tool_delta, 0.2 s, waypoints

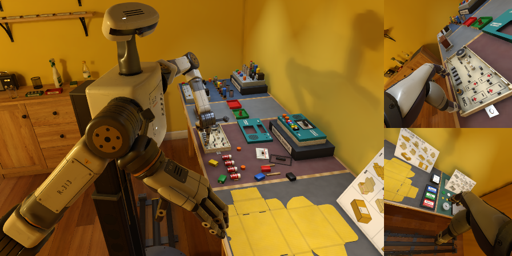R -24 400 378, 0 100 0, 99 0 -15, 96, tips 15 -12 123, 21 106 124, 4 106 125, -13 107 122, -28 104 102. L 39 804 1372, -3 98 18, 14 19 -97, 82, tips 16 2 125, 24 -93 126, 6 -96 126, -10 -40 66, -21 -39 60. Base. Camera 891, -2 48 88, 100 5 0

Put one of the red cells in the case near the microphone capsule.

R500500500 L517525504496501500482t499489500i500510500m500511500r500500500l500500500 B500500500
